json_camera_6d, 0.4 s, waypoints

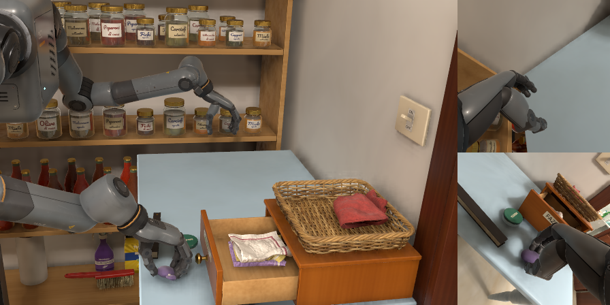R -138 245 1041, 0 93 37, 94 -13 33, 28, tips 17 25 123, 26 69 124, 6 72 124, -14 68 121. L -22 -74 1588, -4 94 35, -96 6 -28, 62, tips 17 -7 123, 27 -86 124, 6 -86 125, -16 -86 121. Base. Camera 630, 4 -93 -36
{"right": {"position": [-0.138, 0.245, 1.041], "rotation": [-0.350, -0.345, 0.871, 0.937, -0.127, 0.326], "gripper": 0.028, "thumb": [0.017, 0.025, 0.123], "index": [0.026, 0.069, 0.124], "middle": [0.006, 0.072, 0.124], "ring": [-0.014, 0.068, 0.121]}, "left": {"position": [-0.022, -0.074, 1.588], "rotation": [0.280, 0.347, -0.895, -0.959, 0.061, -0.277], "gripper": 0.062, "thumb": [0.017, -0.007, 0.123], "index": [0.027, -0.086, 0.124], "middle": [0.006, -0.086, 0.125], "ring": [-0.016, -0.086, 0.121]}, "base": [0.000, 0.000, 0.000]}

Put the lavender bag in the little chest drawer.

{"right": {"position": [-0.137, 0.237, 1.038], "rotation": [-0.350, -0.345, 0.871, 0.937, -0.127, 0.326], "gripper": 0.011, "thumb": [0.017, 0.032, 0.122], "index": [0.026, 0.067, 0.124], "middle": [0.006, 0.070, 0.124], "ring": [-0.015, 0.067, 0.121]}, "left": {"position": [-0.022, -0.074, 1.588], "rotation": [0.280, 0.347, -0.895, -0.959, 0.061, -0.277], "gripper": 0.062, "thumb": [0.017, -0.007, 0.123], "index": [0.027, -0.086, 0.124], "middle": [0.006, -0.087, 0.125], "ring": [-0.016, -0.087, 0.121]}, "base": [0.000, 0.000, 0.000]}
